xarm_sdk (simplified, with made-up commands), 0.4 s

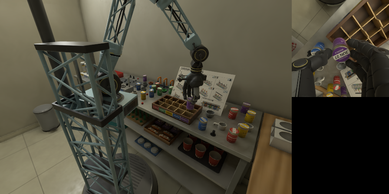R 336 -410 971, 6 2 -100, 86 51 6, 41, tips 0 -32 176, 30 26 177, 0 33 179, -30 26 177. Base. Camera -435 -510 1367, 78 43 -46, 47 -88 -3
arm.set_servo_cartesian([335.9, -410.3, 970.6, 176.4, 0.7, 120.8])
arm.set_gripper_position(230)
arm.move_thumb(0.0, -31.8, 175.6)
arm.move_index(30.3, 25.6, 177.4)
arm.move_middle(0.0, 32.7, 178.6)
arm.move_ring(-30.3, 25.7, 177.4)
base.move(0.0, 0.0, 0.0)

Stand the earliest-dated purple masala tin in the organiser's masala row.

arm.set_servo_cartesian([333.0, -400.0, 961.5, 176.3, 0.2, 120.8])
arm.set_gripper_position(147)
arm.move_thumb(0.0, -26.4, 174.6)
arm.move_index(30.3, 25.4, 177.5)
arm.move_middle(0.0, 24.3, 176.9)
arm.move_ring(-30.3, 25.5, 177.5)
